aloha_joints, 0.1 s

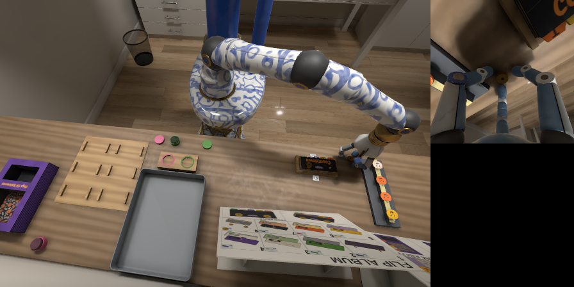R joints -52 67 35 58 -36 65 -115, 298 564 15, 1 0 -100, -94 -33 -1, 39, tips 0 -27 146, 24 14 146, -24 13 146. Torso joints 514. Base. Camera 682 81 746, -47 -8 -88, -12 99 -2
[-0.900, 1.167, 0.606, 1.012, -0.629, 1.128, -2.008, 0.27, 0.000, -0.027, 0.146, 0.024, 0.014, 0.146, -0.024, 0.013, 0.146, 0.514, 0.000, 0.000, 0.000]

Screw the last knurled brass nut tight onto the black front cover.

[-0.901, 1.167, 0.606, 1.011, -0.629, 1.129, -2.008, 0.22, 0.000, -0.023, 0.146, 0.021, 0.012, 0.146, -0.020, 0.011, 0.146, 0.514, 0.000, 0.000, 0.000]
